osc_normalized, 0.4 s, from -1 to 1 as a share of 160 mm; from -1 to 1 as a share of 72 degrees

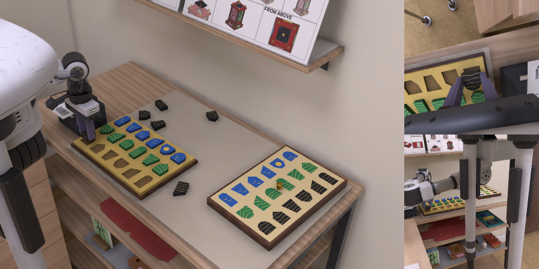R 586 170 864, 0 0 -100, 21 98 0, 35. Base. Camera -192 -720 1722, 68 42 -61, 53 -85 1

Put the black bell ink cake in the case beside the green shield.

[0.000, 0.011, -0.011, 0.000, 0.000, 0.000, 0.47, 0.000, 0.000, 0.000]
